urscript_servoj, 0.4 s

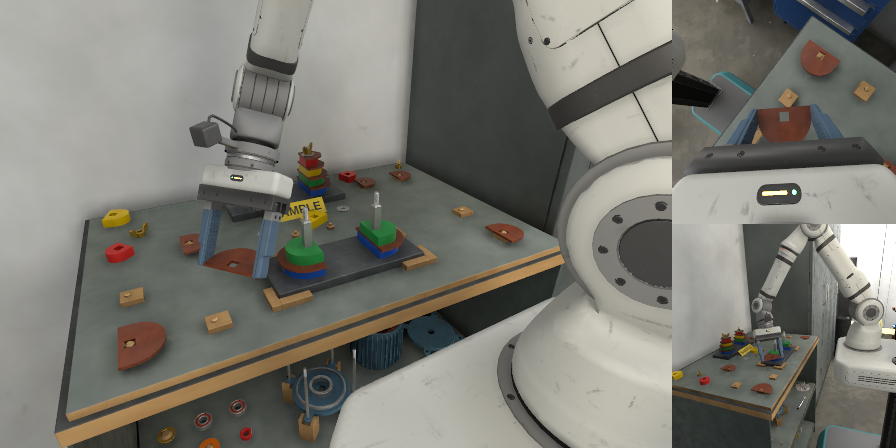R joints -15 30 121 37 49 37, 418 205 90, -32 39 -86, 78 63 -1, 73. Torso joints 507. Base. Camera -33 296 372, 78 -42 -46, -48 -88 -1
servoj([-0.2698, 0.5160, 2.1098, 0.6473, 0.8632, 0.6442])
rq_move(85)
set_torso([0.507])
set_base([0.000, 0.000, 0.0000])

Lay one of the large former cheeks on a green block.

servoj([-0.3123, 0.5436, 1.8966, 0.2218, 1.1979, 0.2908])
rq_move(108)
set_base([0.000, 0.000, 0.0001])
